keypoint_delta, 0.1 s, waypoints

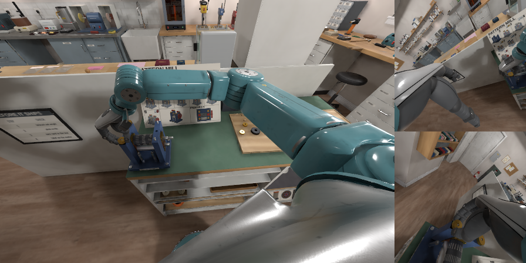R -260 351 279, 0 100 0, -100 0 7, 17, tips 13 28 124, 24 59 125, 8 61 125. L -376 62 112, 0 100 0, 50 0 -87, 96, tips 15 12 123, 21 -106 124, 4 -106 125. Base. Head -30 48. Camera 1384, 0 74 67, 100 0 0

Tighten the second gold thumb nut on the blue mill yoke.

R501500500483499496515499504t505530488i497486494m498484492 L500499500 B500500500 E501500
